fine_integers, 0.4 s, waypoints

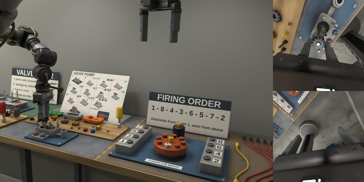R 499 -389 486, 0 0 -100, 0 -100 0, 110. L 380 273 98, 0 0 -100, -72 -70 0, 39. Camera 36 -891 484, 60 77 -22, 79 -61 3
49928,-38918,48624,-31410,5,6,11000,38000,27284,9753,-28915,12261,-34,3898

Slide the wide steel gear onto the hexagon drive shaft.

49913,-38917,48627,-31408,16,5,11000,37983,27323,8628,-28911,12266,-39,2920
